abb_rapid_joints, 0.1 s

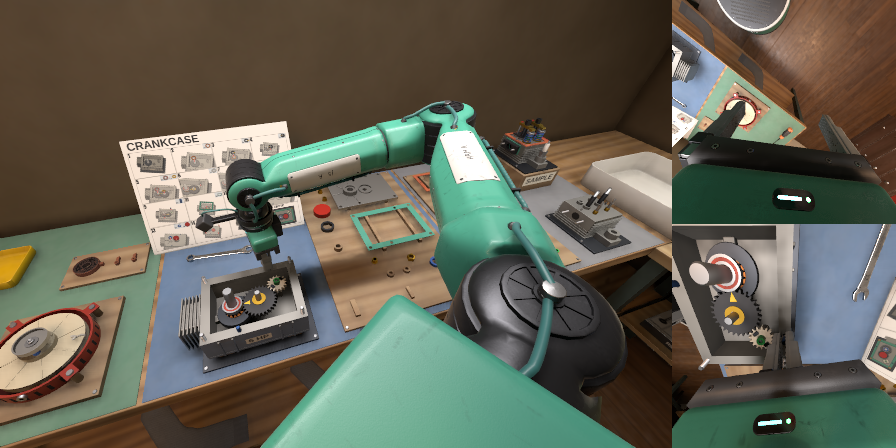R joints 89 59 -98 117 -95 82 -10, 505 -278 95, 0 0 -100, 93 -36 0, 6. L joints 151 55 -124 108 126 -99 46, 464 317 428, 0 0 -100, 0 100 0, 110. Torso joints 631. Base. Head -49 42. Camera 108 -61 598, 49 -56 -67, -75 -66 0
T_ROB_R: MoveAbsJ [89.3,58.8,-98.2,117.1,-94.7,82.2,-10.3], vmax, fine, tool0;
T_ROB_R: g_MoveTo 6.4;
T_ROB_L: MoveAbsJ [151.5,54.6,-124.2,108.3,126.3,-98.5,46.0], vmax, fine, tool0;
T_ROB_L: g_MoveTo 110.0;
Set_torso [630.7];
Set_base [0.0,0.0,0.0];
Set_head [-48.7,42.4];

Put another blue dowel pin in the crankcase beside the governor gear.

T_ROB_R: MoveAbsJ [88.8,58.8,-98.6,117.2,-95.3,81.7,-10.2], vmax, fine, tool0;
T_ROB_R: g_MoveTo 16.4;
T_ROB_L: MoveAbsJ [151.5,54.5,-124.1,108.2,126.3,-98.6,45.9], vmax, fine, tool0;
Set_base [0.1,-0.1,0.0];
Set_head [-48.5,42.4];
